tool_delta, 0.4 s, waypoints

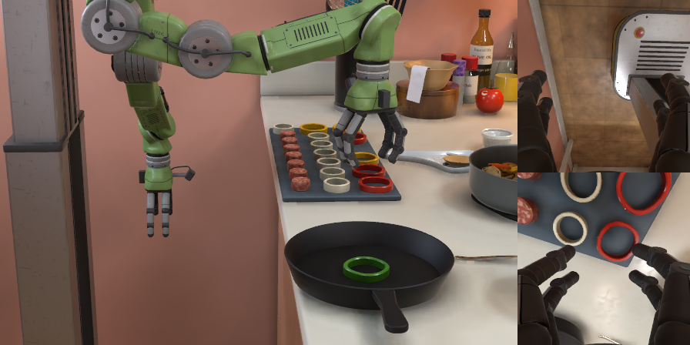R 209 460 1507, 0 100 -1, 91 0 40, 65, tips 19 -40 147, 18 41 147, -18 40 147, -18 -40 147. L -249 777 1978, 0 100 0, 4 0 -100, 126, tips 18 74 147, 18 -74 147, -18 -74 147, -18 74 147. Base. Camera 1455, 0 31 95, 100 0 0

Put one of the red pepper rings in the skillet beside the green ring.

R583551514499501510501t500500500i500501500m500501500 L500500500500500500500 B500500500
